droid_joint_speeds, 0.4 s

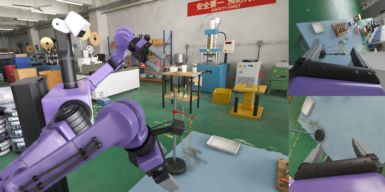R joints 113 132 99 126 75 106 -26, 309 -498 194, 55 21 -81, -8 -95 -31, 94. L joints 123 14 109 96 56 91 72, 443 -125 432, 64 -51 -58, -11 -80 59, 94. Torso joints 641. Camera 153 -847 494, 28 92 -26, 95 -30 -4

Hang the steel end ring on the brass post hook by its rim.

done
